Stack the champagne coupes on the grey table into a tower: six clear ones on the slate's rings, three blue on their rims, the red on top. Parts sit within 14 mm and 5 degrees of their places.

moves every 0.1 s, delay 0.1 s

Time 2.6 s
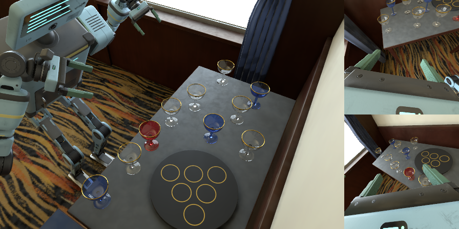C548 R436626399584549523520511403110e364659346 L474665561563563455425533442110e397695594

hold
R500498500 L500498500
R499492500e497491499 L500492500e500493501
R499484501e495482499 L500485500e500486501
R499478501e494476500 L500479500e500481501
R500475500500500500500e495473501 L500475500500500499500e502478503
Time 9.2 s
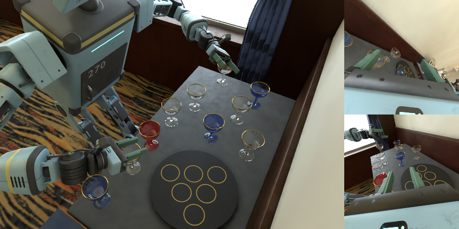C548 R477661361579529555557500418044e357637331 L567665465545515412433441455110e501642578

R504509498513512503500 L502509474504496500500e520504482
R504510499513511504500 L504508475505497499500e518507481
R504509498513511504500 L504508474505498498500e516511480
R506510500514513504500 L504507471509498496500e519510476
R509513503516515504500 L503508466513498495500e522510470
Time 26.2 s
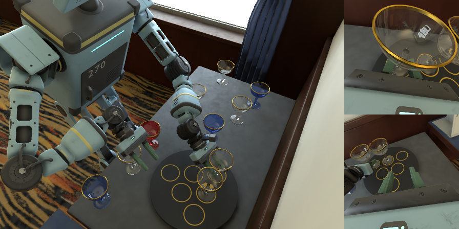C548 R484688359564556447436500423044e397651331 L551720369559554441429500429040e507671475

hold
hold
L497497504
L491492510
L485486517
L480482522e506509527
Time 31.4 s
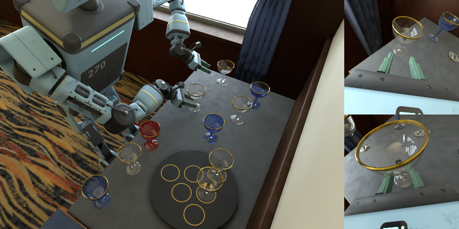C548 R533722471584553510511500401044e450672401 L555707525584554499499500400044e504625581

R503502501
hold
hold
hold
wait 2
R499491496
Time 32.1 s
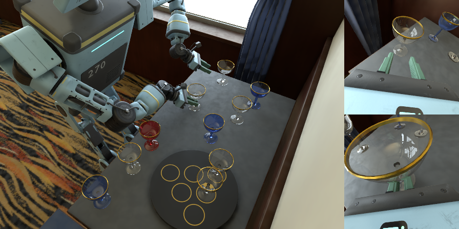C548 R535723471584553510511500401012e451672402 L555707525584554499498500400044e504625581

R496481490
R493473478500502500500e504489470
R489470467500503500500
R487470461500503500500
R486473457500503500500
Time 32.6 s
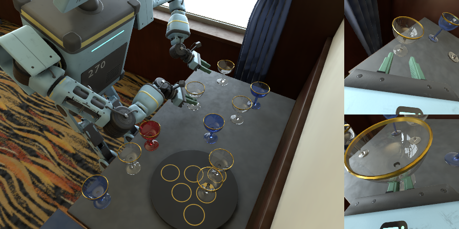C548 R532713462585553508509500400012e452668390 L555707525584554498498500400044e504625581

R485475455500504500500
R485477455500504500500
R485479454499504500500
R485482453499504500500
R485484451500505500500
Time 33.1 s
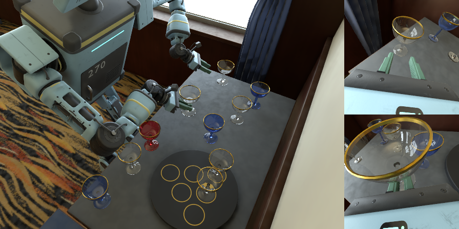C548 R523699439585553503503500400012e446663367 L555707525584554498498500400044e504625581

R485486450500505500500
R485489450500505500500
R485492451500505500500
R486494450500506500500
R487496449500506500500
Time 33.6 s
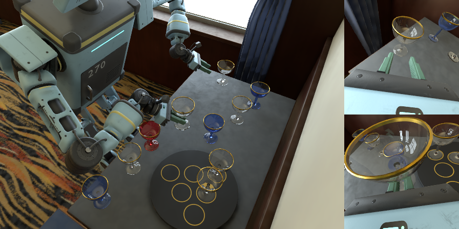C548 R515692412585553495494500400012e432656347 L555707525584554498498500400044e504625581

R488499449500506500500
R488501449500506500500e467485477
R491503448500506500500
R494505448500506500500
R497508448499506500500
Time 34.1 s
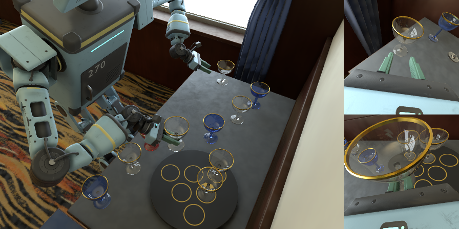C548 R508692384584553486483500401012e413649334 L555707525584554498498500400044e504625581

R499510448499506500500
R502511449500507500500
R505512449500507500500
R507513450500506500500
R508514451500506500500
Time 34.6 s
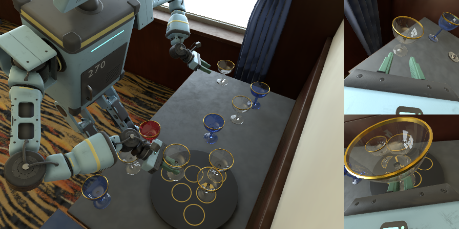C548 R508697355581553476471500404012e402645329 L555707525584554499498500400044e504625581

R509514453500506500500
R510513457500506500500
R509510467499505500500
R506507478499503500500
R503503489
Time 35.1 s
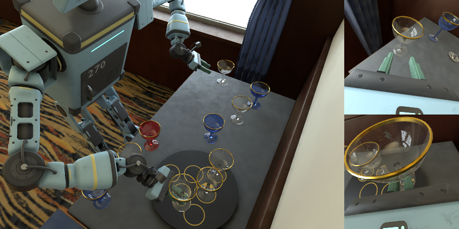C548 R513705331578553467461500408012e402646329 L555707525584554499498500400044e504625581

hold
hold
hold
R500500500
R501501500
R508506499
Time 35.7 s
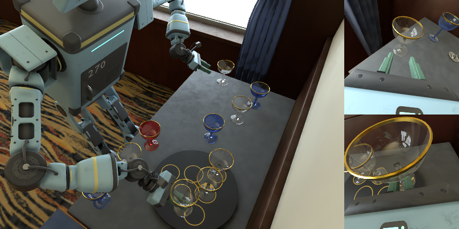C548 R514705328578553466460499408012e402646330 L555707525584554499498500400044e504625581

R515512498
R519517498
R519520498
R514518499
R509515499
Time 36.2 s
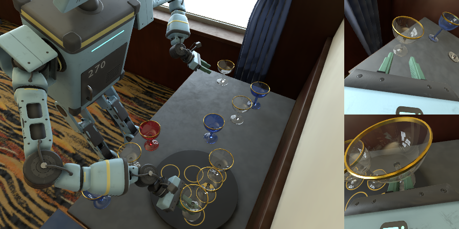C548 R522714327578553466461499408012e410651334 L555707525584554499499500400044e504625581

R505512499
R503509500
hold
hold
R499501501
hold
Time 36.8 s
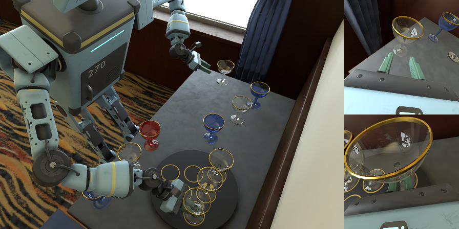C548 R525718327578553466460500408012e414654337 L555707525584554499498500400044e504625581

R499501501500500500532
hold
R500501500
hold
hold
hold
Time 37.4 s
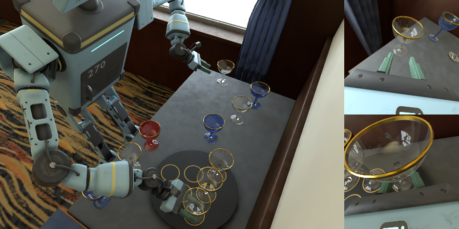C548 R524719327578553466460500408044e413655337 L555707525584554499498500400044e504625581

R499499501 L501500500
R492494504e493493494 L507504499501500500500
R483488507501500500500 L515510498
R474483510 L523515498
R468480513 L528518498
R465479516500499500500 L529518498
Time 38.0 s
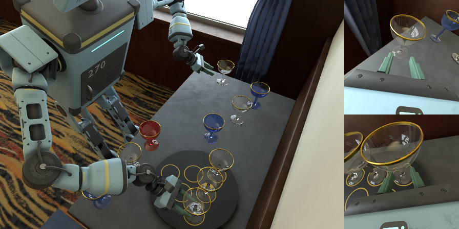C548 R518714330578553466460500408044e407651333 L561711524584554499499501400044e504629580

R466478516500497501500 L528518499
R476471510501497501500 L524515499
R490463502501497501500 L520513499
R505458492500497501500 L516510500
R516457485500497501500 L511508500500500500464
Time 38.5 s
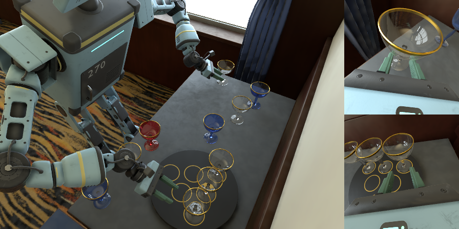C548 R503699336579554470464501407044e393642327 L575720524584554499499501400044e504640576

R525460480500498501500 L507504500
R530465476500498501500 L504502500
R533471475500498501500
R531475475500498501500
R525482480
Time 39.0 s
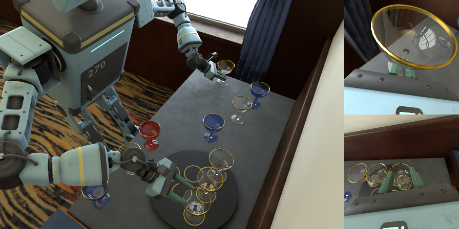C548 R517679325579555473468500405044e400629325 L579722524584554499499501400012e505643575

R518488486
R509495493
R503498498500499500500e503494500
hold
hold
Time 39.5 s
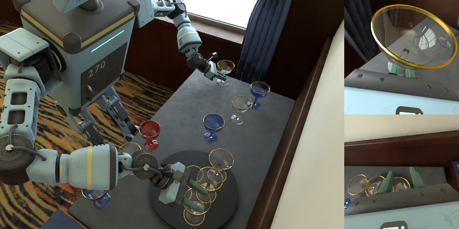C548 R525673319579556475470500405044e407624326 L579722524584554499499501400012e505643575

R500500500 L497491495499501500500
L494481489499502500500
L490472479499505500500
L485469469500508500500
L482470463500510500500
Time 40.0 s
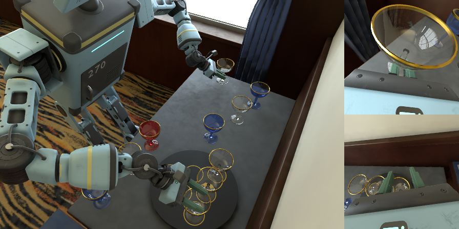C548 R525673319579556475470500405044e407624326 L576716519584554495495499400012e505639576

L480472460500510500500
L479473458500510499500
L479475457500511499500
L478475456499511500500
L478476457500511500500e507509491
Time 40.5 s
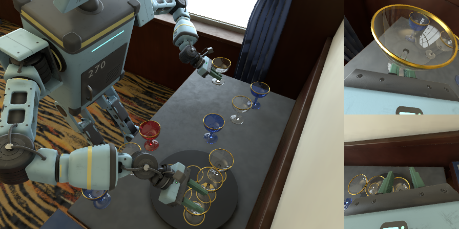C548 R525673319579556475470500405044e407624326 L565701497582554480476500403012e507638576

L479477456500511500500
L478479455500512500500
L477481455499512500500
L477481454499512500500
L477482454500512499500
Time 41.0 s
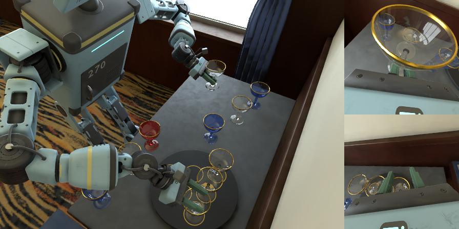C548 R525673319579556475470500405044e407624326 L553689472575554463456499410012e511646568

L477485454500512499500
L477487452500512500500
L477488451500513500500
L477490451499513500500
L477492452499513500500
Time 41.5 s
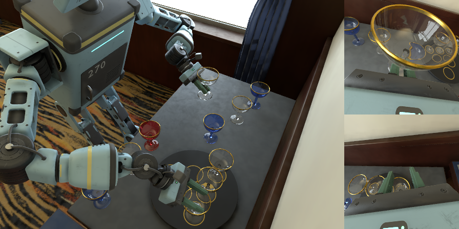C548 R525673319579556475470500405044e407624326 L540681446565554447437500422012e517660551

L477496451500513500500
L478499450500513500500
L479502451499513500500
L479504451499513500500
L480508452500513500500
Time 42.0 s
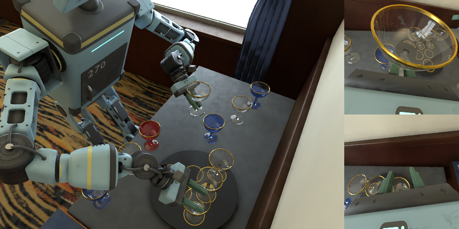C548 R525673319579556475470500405044e407624326 L528680419550554433420500440012e520668528

L481511452500513500500
L481514452499514500500
L482516453499513500500
L483519453500513500500
L484520454500513500500
